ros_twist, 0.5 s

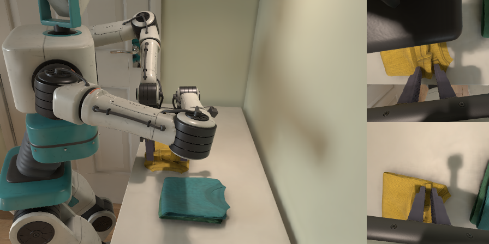R 419 -80 42, 9 23 -97, -34 -91 -24, 13. L 309 -34 42, 8 23 -97, -34 -91 -25, 30. Base. Camera 92 -909 630, 32 83 -45, 94 -34 5

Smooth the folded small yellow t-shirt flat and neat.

right_twist: {linear: {x: -0.007, y: -0.020, z: -0.004}, angular: {x: -0.20, y: 0.07, z: 0.00}}
right_gripper: {position: 0.052}
left_twist: {linear: {x: -0.008, y: -0.022, z: -0.005}, angular: {x: -0.20, y: 0.07, z: 0.00}}
left_gripper: {position: 0.052}
cmd_vel: {linear: {x: 0.000, y: 0.000}, angular: {z: 0.000}}
